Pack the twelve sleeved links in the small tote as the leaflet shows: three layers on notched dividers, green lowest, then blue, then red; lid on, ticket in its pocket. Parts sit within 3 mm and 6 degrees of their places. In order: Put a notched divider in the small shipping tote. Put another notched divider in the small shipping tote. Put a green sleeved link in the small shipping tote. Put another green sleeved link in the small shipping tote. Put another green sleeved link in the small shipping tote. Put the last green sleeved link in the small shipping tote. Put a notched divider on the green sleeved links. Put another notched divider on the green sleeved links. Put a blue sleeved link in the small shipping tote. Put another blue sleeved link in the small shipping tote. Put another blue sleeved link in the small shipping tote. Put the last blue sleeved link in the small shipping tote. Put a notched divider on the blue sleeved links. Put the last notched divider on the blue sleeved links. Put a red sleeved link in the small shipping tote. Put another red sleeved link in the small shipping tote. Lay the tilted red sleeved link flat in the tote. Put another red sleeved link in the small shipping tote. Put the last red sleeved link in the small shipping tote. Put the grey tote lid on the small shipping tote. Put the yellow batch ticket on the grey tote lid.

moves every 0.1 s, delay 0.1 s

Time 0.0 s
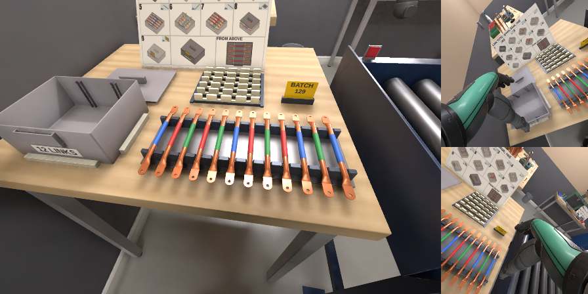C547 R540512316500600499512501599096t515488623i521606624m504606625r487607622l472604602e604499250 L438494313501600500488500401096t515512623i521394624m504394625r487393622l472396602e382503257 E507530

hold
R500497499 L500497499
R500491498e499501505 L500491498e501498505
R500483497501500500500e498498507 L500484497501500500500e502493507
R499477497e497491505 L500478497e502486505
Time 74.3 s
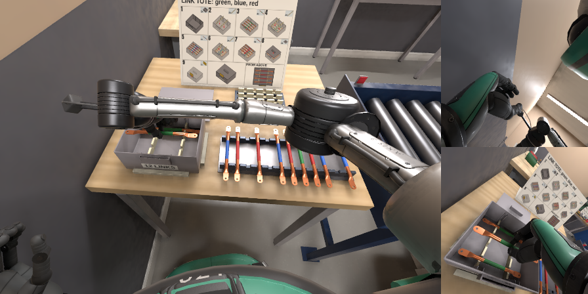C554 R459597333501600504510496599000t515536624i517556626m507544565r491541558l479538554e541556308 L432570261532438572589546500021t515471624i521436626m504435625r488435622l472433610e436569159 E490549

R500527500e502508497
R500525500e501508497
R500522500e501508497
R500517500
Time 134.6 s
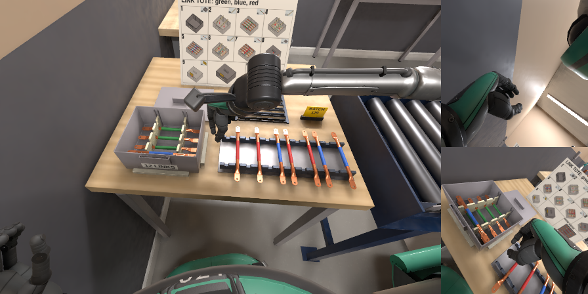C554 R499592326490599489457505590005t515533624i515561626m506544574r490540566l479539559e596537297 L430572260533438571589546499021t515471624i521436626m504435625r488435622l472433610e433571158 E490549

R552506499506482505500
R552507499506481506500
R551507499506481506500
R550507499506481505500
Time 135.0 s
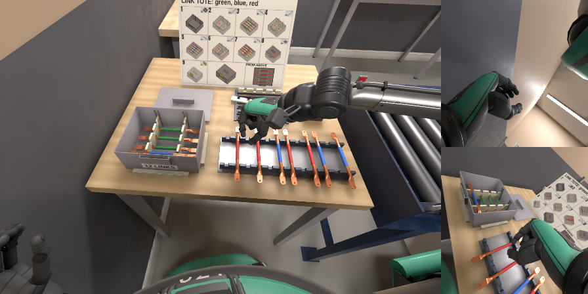C554 R522593328484599495432493573005t515533624i515561626m506544574r490540566l479539559e620533273 L432570261532438572589546500021t515471624i521436626m504435625r488435622l472433610e436569159 E490549

R549507499506482505500
R548508500506482505500
R548508500506482505500
R549508500507481505500
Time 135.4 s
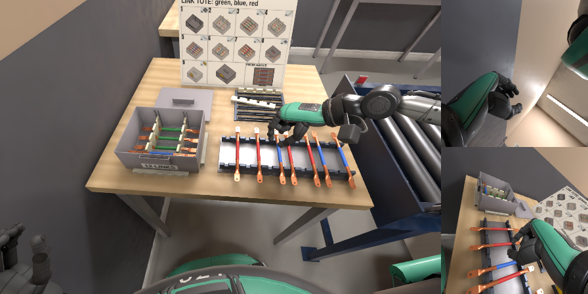C554 R542596328478597499418482554005t515533624i515561626m506544574r490540566l479539559e626531257 L432570261532438572589546500021t515471624i521436626m504435625r488435622l472433610e436569159 E490549

R550508499507481506500
R549509499507481506500
R548509499507481506500
R546510500506481505500
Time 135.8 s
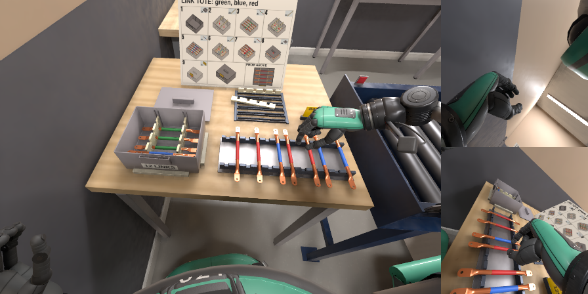C554 R559599328471596501410472533005t515533624i515561626m506544574r490540566l479539559e627530252 L432570261532438572589546500021t515471624i521436626m504435625r488435622l472433610e436569160 E490549

R542510500506482505500
R534510500505485504500
R525510500503489503500
R515509500502493501500
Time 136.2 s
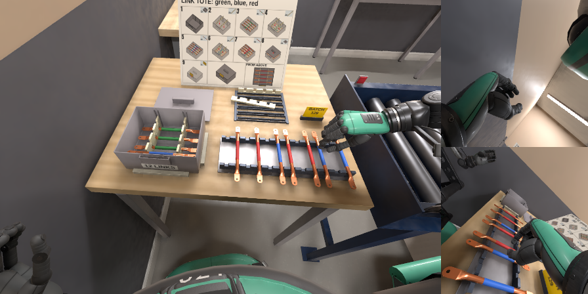C554 R575603328464593502407464510005t515533624i515561626m506544574r490540566l479539559e626531255 L432570261532438572589546500021t515471624i521436626m504435625r488435622l472433610e436569159 E490549

R508508500501496500500
hold
R500502500500499500500
hold
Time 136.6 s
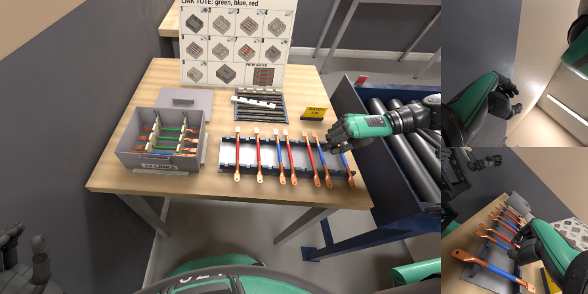C554 R578606329463593501407463505005t515533624i515561626m506544574r490540566l479539559e626532258 L432570261532438572589546500021t515471624i521436626m504435625r488435622l472433610e436569159 E490549

hold
R499502499
R497505499
R496509500499500500500
R495511500
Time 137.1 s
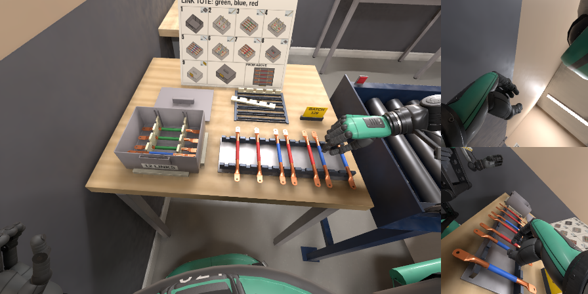C554 R577607328463593501407463505005t515533624i515561626m506544574r490540566l479539559e626532259 L432570261532438572589546500021t515471624i521436626m504435625r488435622l472433610e436569159 E490549

R496511501
R497509500
R498506500
R498503500
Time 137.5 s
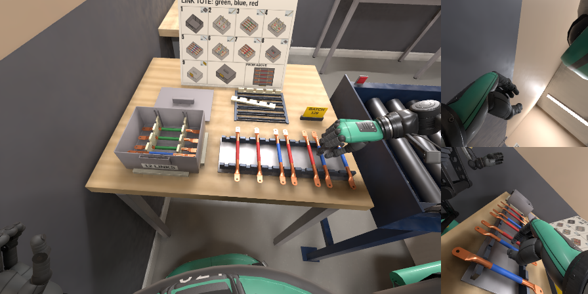C554 R576611328463593500407463505005t515533624i515561626m506544574r490540566l479539559e625533261 L432570261532438572589546500021t515471624i521436626m504435625r488435622l472433610e436569159 E490549

hold
hold
R500500500
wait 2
Rt500504500i501494500
hold
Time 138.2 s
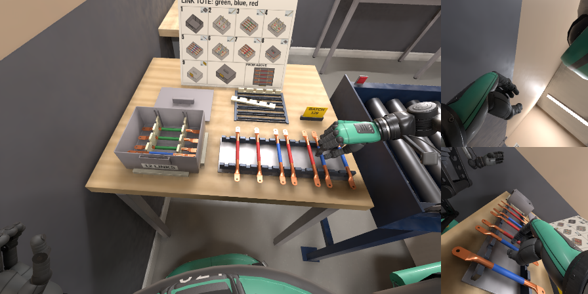C554 R575612328463593501407463505005t515533624i515561626m506544574r490540566l479539559e625533261 L432570261532438572589546500021t515471624i521436626m504435625r488435622l472433610e436569159 E490549

Rt500504500i501494500
Rt499500500i501496500
Rt500504499i501494498m500500499
Rt500508497i501491496m500500497r500500497l501500498
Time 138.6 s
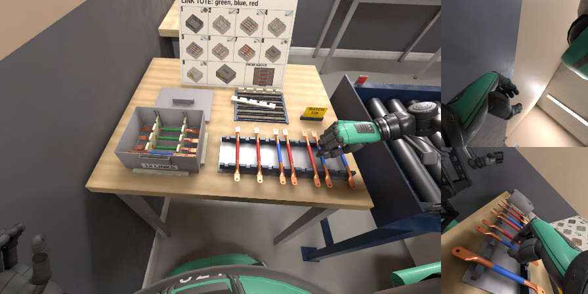C554 R575612328463593501407463505001t515535625i516557627m506544574r490540566l479539559e625533261 L432570261532438572589546500021t515471624i521436626m504435625r488435622l472433610e436569159 E490549

R500497500t501508497
R500491500t501510497i501491497m500500497r500500497l501500497
R500488500t501509498m500500497r500500497l501500497
Rm500500497
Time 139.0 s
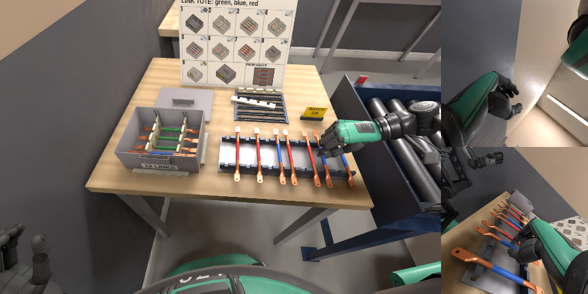C554 R575610328463593501407463505000t515536624i516556625m506544571r490540563l479539557e625533260 L432570261532438572589546500021t515471624i521436626m504435625r488435622l472433610e436569159 E490549

Rm500500497r500500497l500500498
Rm500500497r500500497l500500498
hold
Rm500500497r500501498l501499500
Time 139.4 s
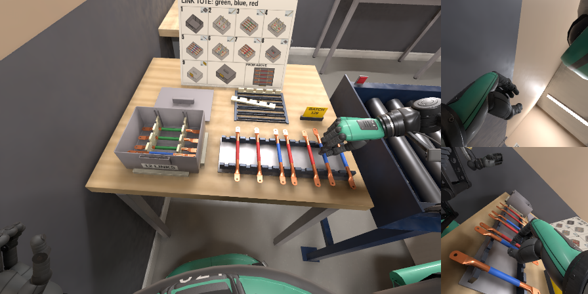C554 R575609329463593501407463505000t515536625i516555626m506544567r490540559l479539554e625533260 L432570261532438572589546500021t515471624i521436626m504435625r488435622l472433610e436569159 E490549

hold
Rm500500499
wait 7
R497495500500501500500
R493490501500503500500
R483485504500507500500
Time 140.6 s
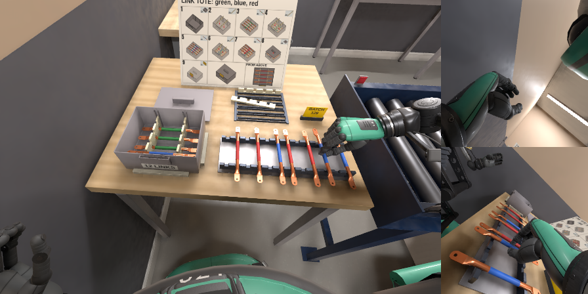C554 R575608328463593501407463505000t515535625i516555626m507544565r490541558l479538554e625533259 L432570261532438572589546500021t515471624i521436626m504435625r488435622l472433610e436569159 E490549

R472484506500511500500
R461483508500516500500
R453484509500519500500
R450486510500520499500
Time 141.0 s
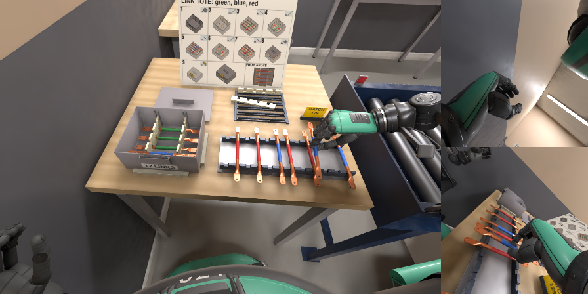C554 R565602331464593505409463518000t515535625i516555626m507544565r490541558l479538554e626531255 L432570261532438572589546500021t515471624i521436626m504435625r488435622l472433610e436569159 E490549

R450488510500520499500
R456490509500517500500
R463492507500515501500
R469494506500513500500
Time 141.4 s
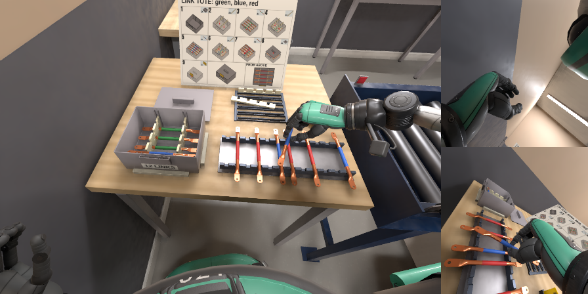C554 R544597335468594515417465544000t515536625i516555626m507544565r490541558l479538554e626531257 L432570261532438572589546500021t515471624i521436626m504435625r488435622l472433610e436569159 E490549

R472494506500512500500
R475495505500510500500
R476496504500509500500
R477496504500509500500
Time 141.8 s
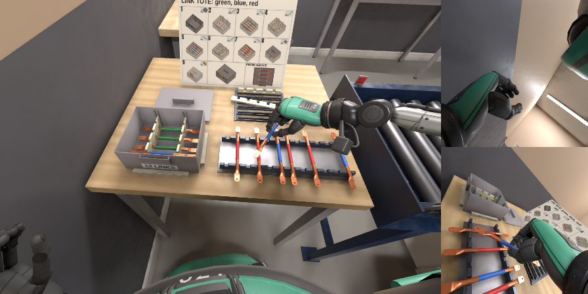C554 R533595337470594519425465556000t515536625i516555626m507544565r490541558l479538554e625533262 L432570261532438572589546500021t515471624i521436626m504435625r488435622l472433610e436569159 E490549

R477496505500510500500
R471495507500512500500
R463493509501515500500
R456492510501518500500
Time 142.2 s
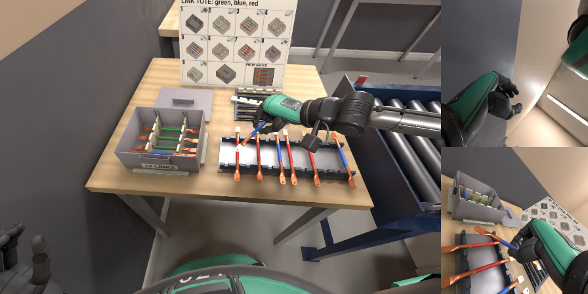C554 R524594338473594522432466564000t515536625i516555626m507544565r490541558l479538554e622535268 L432570261532438572589546500021t515471624i521436626m504435625r488435622l472433610e436569159 E490549

R452492511501520500500
R449492512500521500500
R448493512500521500500
R447493511500521499500
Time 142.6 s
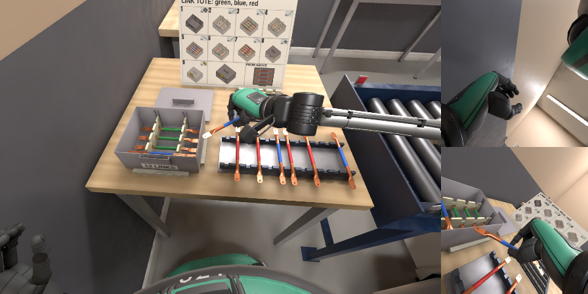C554 R503591343480594529453465581000t515536625i516555626m507544565r490541558l479538554e604549291 L432570261532438572589546500021t515471624i521436626m504435625r488435622l472433610e436569159 E490549

R447495511500521499500e429523545
R447496510500521499500e423517539
R447497510500521499500e420512530
R449499510499521499500e420510521
